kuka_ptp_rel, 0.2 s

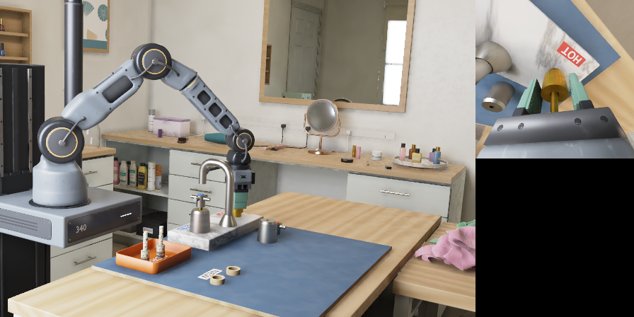R joints -49 41 93 0 45 3, 386 378 83, 0 0 -100, -73 69 0, 47. Torso joints 524. Base. Camera 1169 -1075 470, -47 87 -15, 87 48 5

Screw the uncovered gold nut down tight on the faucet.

PTP_REL {A1 -0.02, A2 0.09, A3 -0.09, A4 -0.04, A5 0.00, A6 11.20}
GRIP(7.3)
